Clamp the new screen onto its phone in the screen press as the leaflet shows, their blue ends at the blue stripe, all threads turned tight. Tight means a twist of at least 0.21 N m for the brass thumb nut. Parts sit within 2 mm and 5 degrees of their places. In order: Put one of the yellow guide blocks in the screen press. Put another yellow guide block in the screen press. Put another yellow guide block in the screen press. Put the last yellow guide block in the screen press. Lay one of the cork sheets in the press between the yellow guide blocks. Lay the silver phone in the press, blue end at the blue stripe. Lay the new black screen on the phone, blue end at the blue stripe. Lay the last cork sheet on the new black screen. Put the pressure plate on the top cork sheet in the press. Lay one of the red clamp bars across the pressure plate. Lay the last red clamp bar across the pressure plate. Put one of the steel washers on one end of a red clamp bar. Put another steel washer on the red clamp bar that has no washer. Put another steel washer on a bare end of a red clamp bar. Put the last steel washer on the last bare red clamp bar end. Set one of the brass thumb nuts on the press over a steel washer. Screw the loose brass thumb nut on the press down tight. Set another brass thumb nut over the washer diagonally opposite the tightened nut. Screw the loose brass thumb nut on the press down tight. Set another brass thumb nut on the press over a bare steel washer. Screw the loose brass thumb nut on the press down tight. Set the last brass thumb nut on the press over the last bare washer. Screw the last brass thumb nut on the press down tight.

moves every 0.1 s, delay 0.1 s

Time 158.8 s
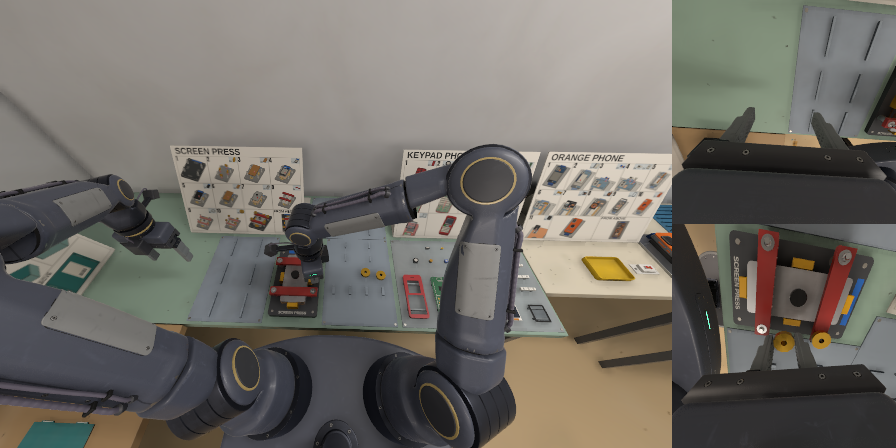C552 R484648317500600500470501596029e553554309 L392633323500600499600500496082e420535262

R458499487501454501500
R459500487500455501500
R464502488500461500500
R475503491500473500500
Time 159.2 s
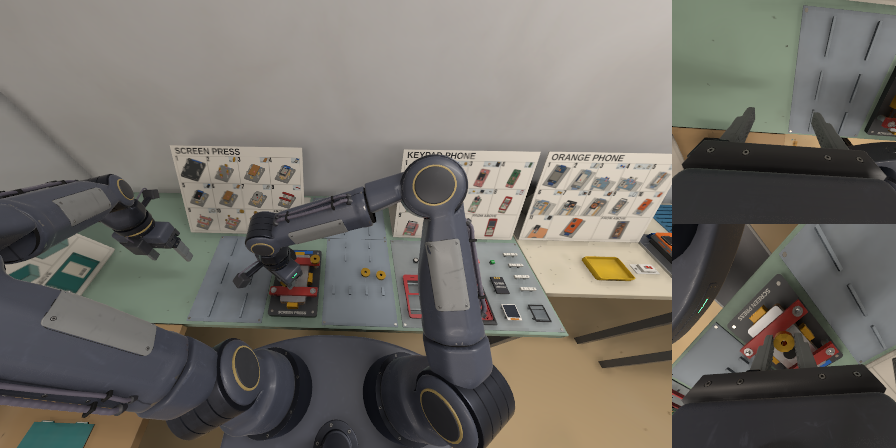C552 R465648312500600500416500554029e538563315 L392633323500600500600500496082e420535262

R486503494500483501500
R495501497500493501500
hold
hold
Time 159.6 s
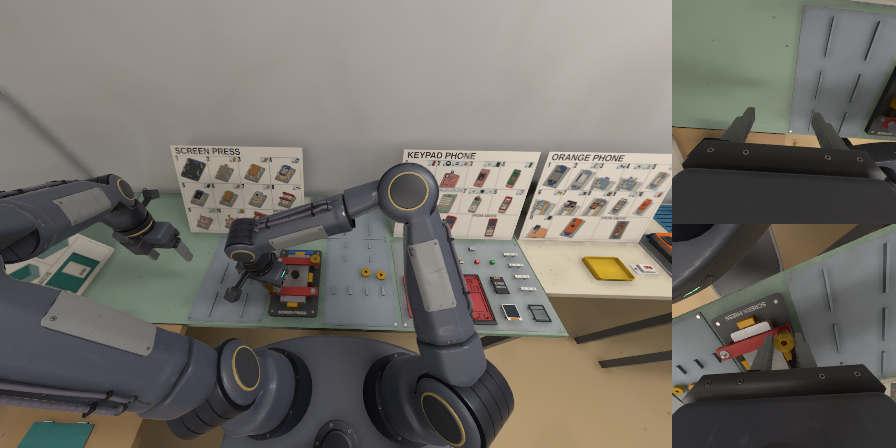C552 R457649309500600500404500529029e532567316 L392633323500600499600500496082e421535262

hold
R501501500
R500503500501500501500
R500506499
R501507499
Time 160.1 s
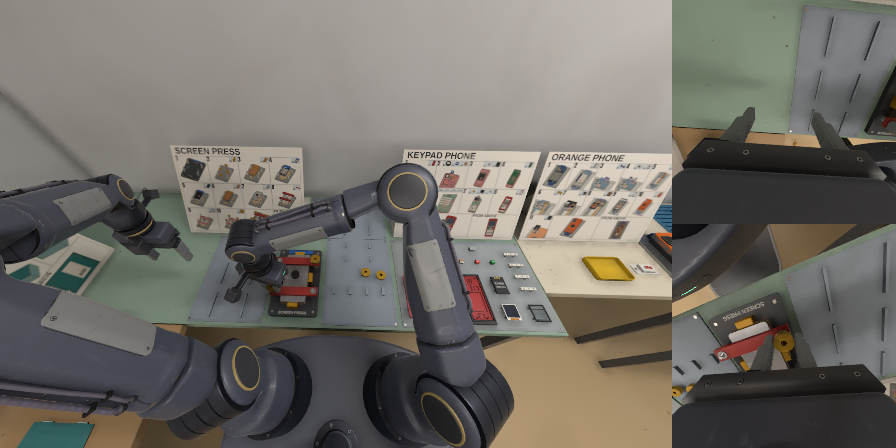C552 R457650310499600501404499529029e532567316 L392633323500600499600500496082e421535262

R501505499
hold
R501502499
hold
R501502499500504500500
R501502499500525500500
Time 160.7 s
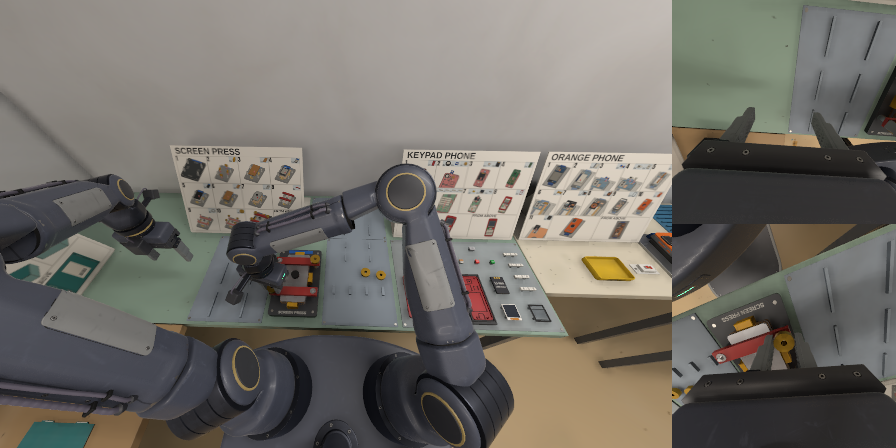C552 R457652309500600501404499529029e531567316 L392633324500600499600500496082e420535262

R501502499500547500500e496492493
R501502499500559500500
R501502499500561500500
R501502499500561500500
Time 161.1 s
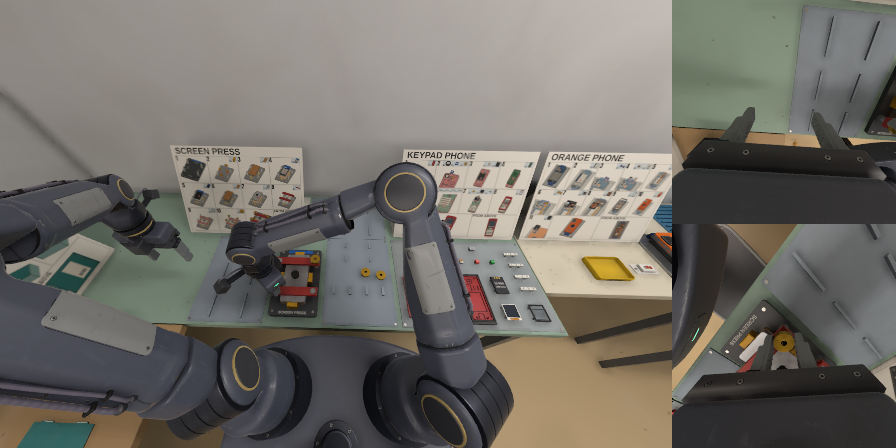C552 R457652309500600501435499576029e530564313 L392633323500600499600500496082e420535262

R501502499500561500500
R501502499500561500500
R501502499500561500500e492490486
R501502499500561500500
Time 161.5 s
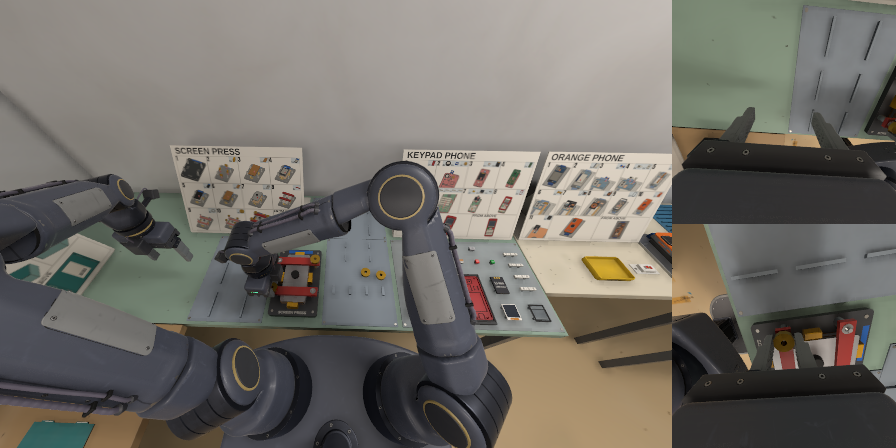C552 R457652309501600500519500598029e527557306 L392633324500600499600500496082e420535262

R501501500500558500500
R501501500500537500500
R501501500500515500500
hold
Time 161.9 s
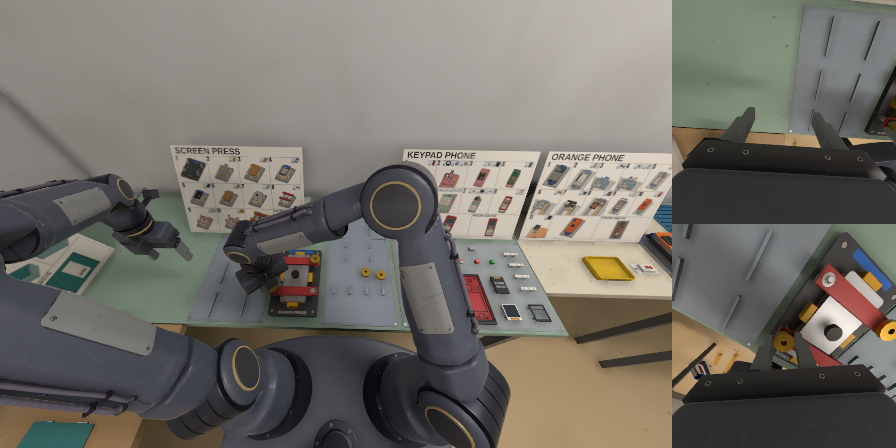C552 R457652310501600500581500558029e524553301 L392633324500600499600500496082e421535262

hold
R501501500500500500510
R501501500500500500507
hold
R501501499
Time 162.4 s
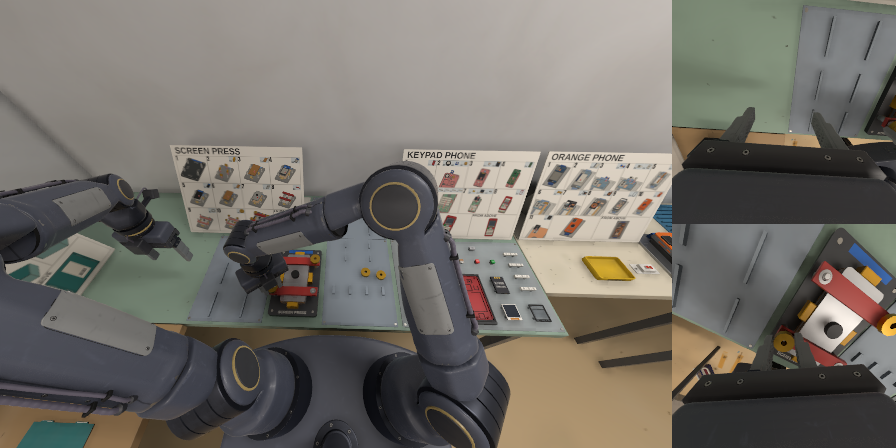C552 R457652310501600500582500557033e524553300 L392633324500600499600500496082e421535262

R500499500
R498496508
R496493516
R502495519
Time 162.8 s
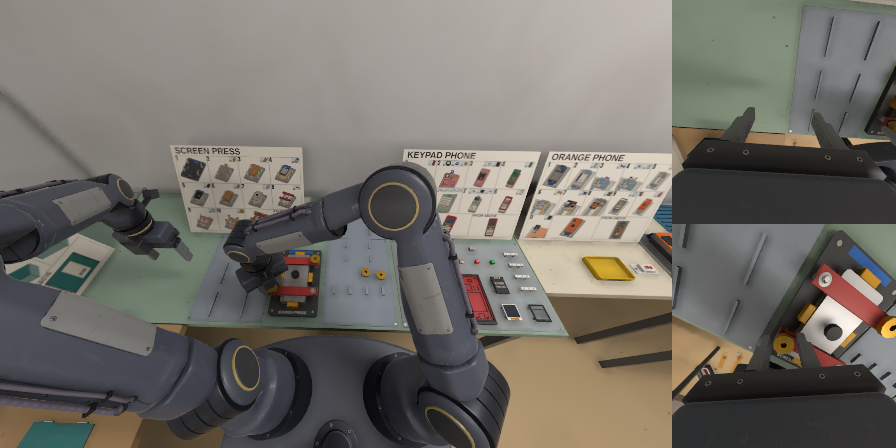C552 R457652311501600500582500557036e524554301 L392633324500600500600500496082e421535262

R510498517
R518499513501500500500
R522500506
R519499496
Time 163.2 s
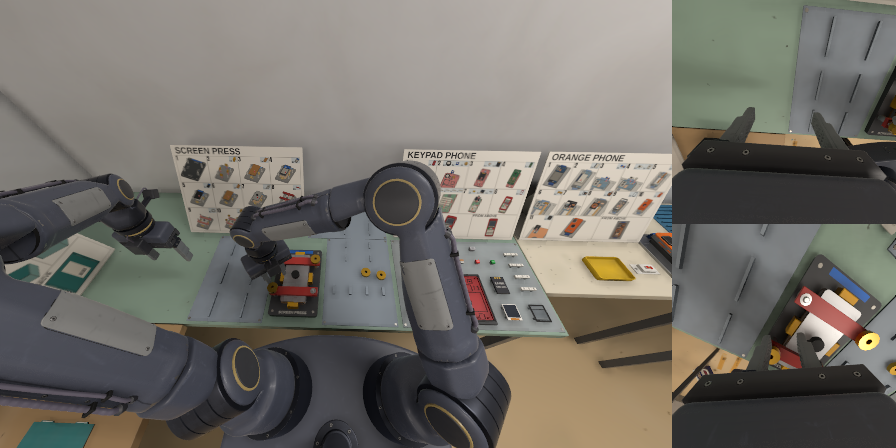C552 R461650319501600500582500557036e528553303 L392633323500600499600500496082e421535261

R517500487
R514499480e511492496
R511499478
R501499480
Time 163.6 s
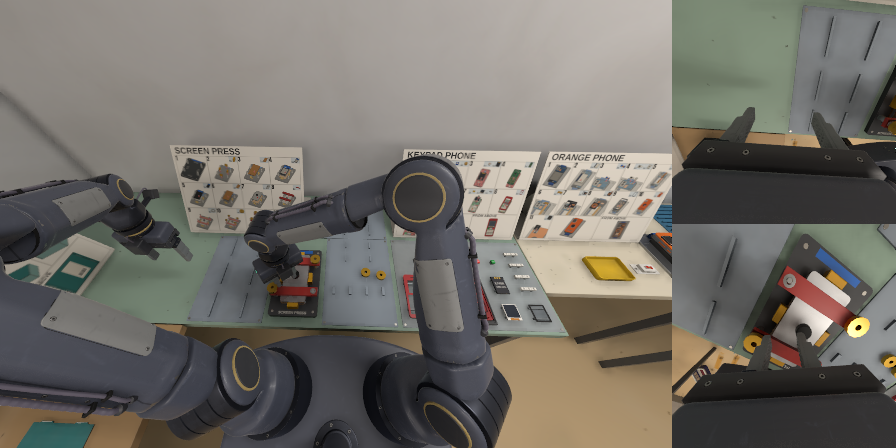C552 R467650314501600500582499557036e533550301 L392633323500600499600500496082e421535262

R492500480
R483500485
R479500492
R481500504
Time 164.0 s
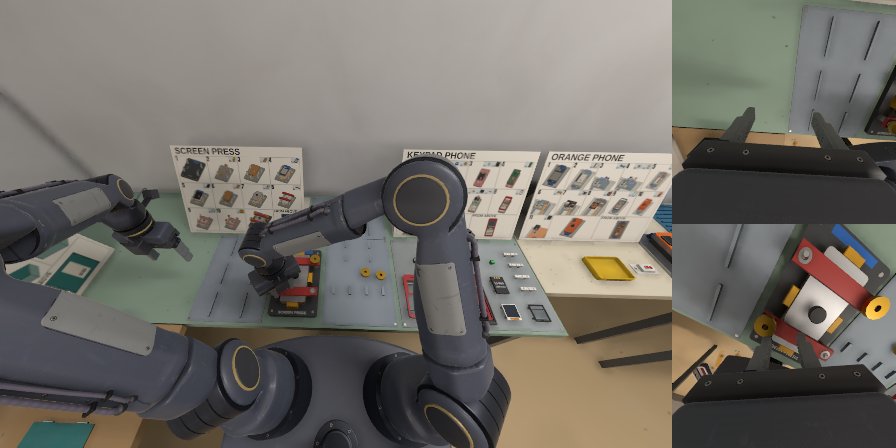C552 R464651307501600500582499557036e529550299 L392633323500600499600500496082e420535262

R484499513
R488499518
R491500519
R501500518
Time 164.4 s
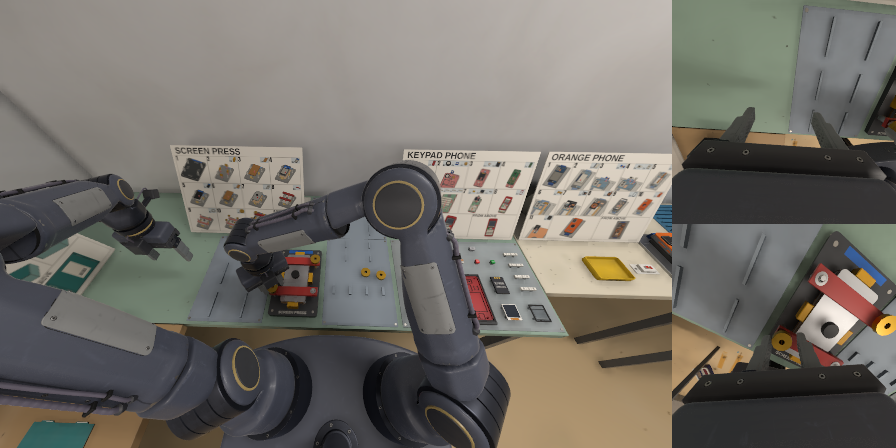C552 R457651311501600500582499557036e524553301 L392633324500600499600500496082e421535262

R510500517
R518499513
R522499506
R519499496
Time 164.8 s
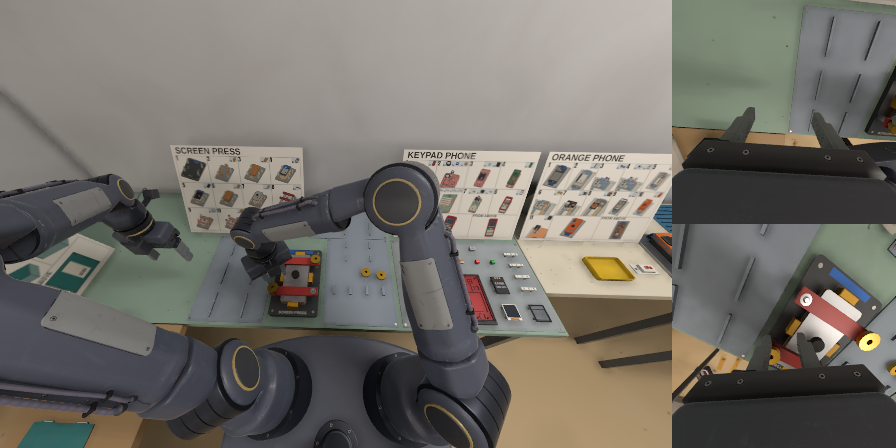C552 R461651319501600500582500557036e528554303 L392633323500600499600500496082e421535262

R517500487
R514500480
R510500478
R501499480
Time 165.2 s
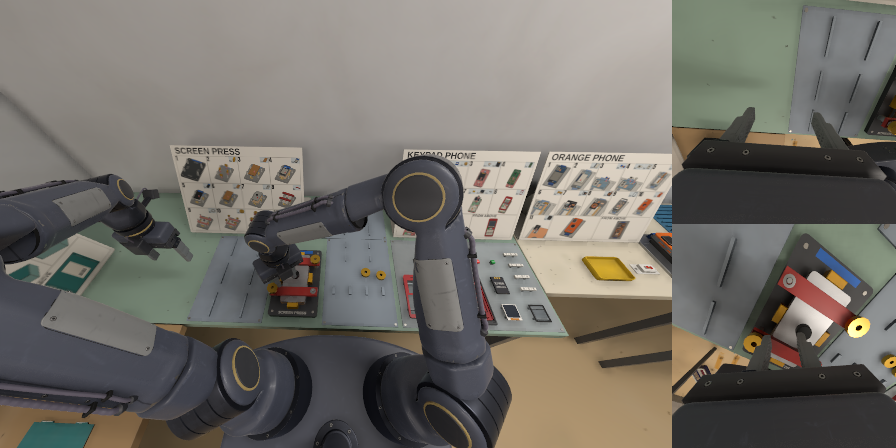C552 R467651314501600500582499557036e532551301 L392633323500600499600500496082e421535262

R492499480
R483499485
R480499492
R481500503
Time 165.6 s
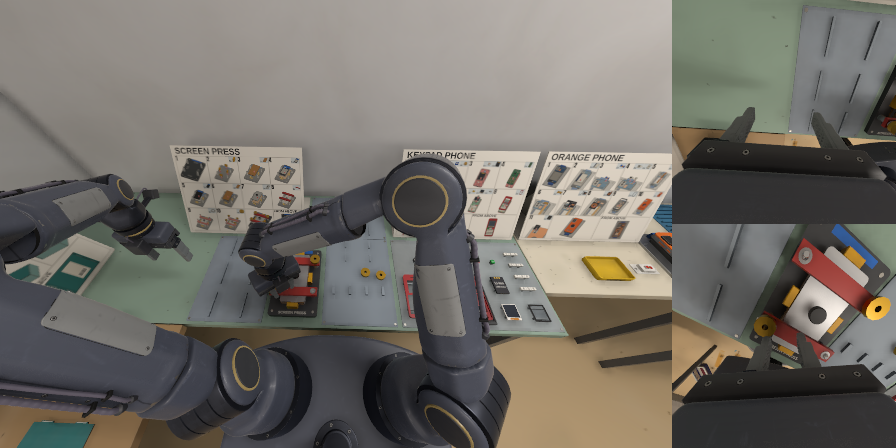C552 R465651307501600500582499557035e529549299 L392633323500600499600500496082e420535262

R483500513
R487500519e493512510
R491499519
R501499518
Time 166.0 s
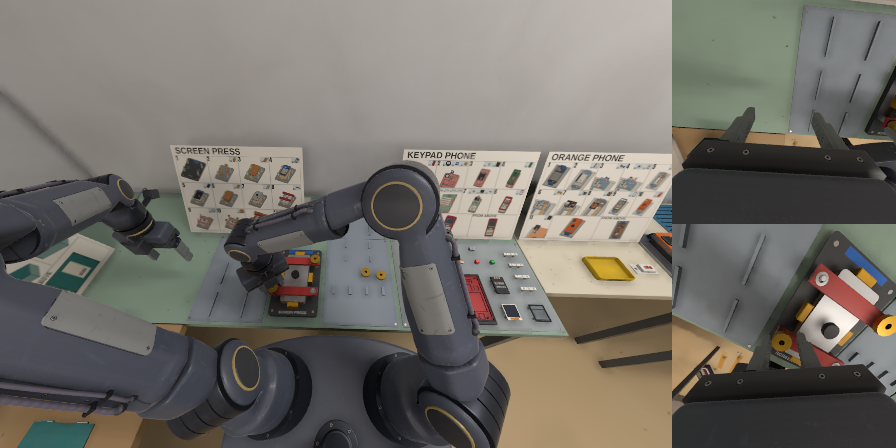C552 R457651312501600500582500557036e524555302 L392633324500600499600500496082e421535262

R510500517
R518500513
R522500506
R519499496
